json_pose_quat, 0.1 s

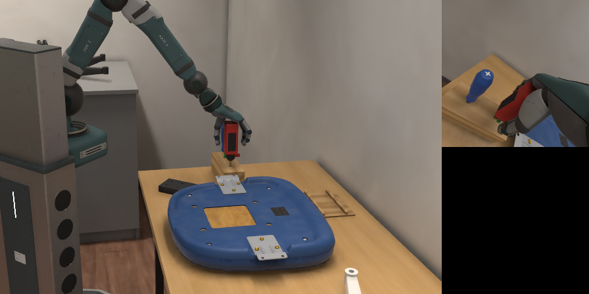R 414 -377 160, 6 0 -100, 61 -79 3, 69, tips 15 5 125, 21 88 126, 3 89 125. Base. Camera -1139 -1267 787, 81 48 -34, 52 -85 3
{"arm": {"position": [0.414, -0.377, 0.160], "rotation": [0.008, 0.946, 0.323, 0.029], "gripper": 0.069, "thumb": [0.015, 0.005, 0.125], "index": [0.021, 0.088, 0.126], "middle": [0.003, 0.089, 0.125]}, "base": [0.000, 0.000, 0.000]}

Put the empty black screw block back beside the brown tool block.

{"arm": {"rotation": [0.007, 0.946, 0.323, 0.030], "gripper": 0.075, "thumb": [0.016, 0.002, 0.124], "index": [0.021, 0.092, 0.126], "middle": [0.004, 0.091, 0.125]}}
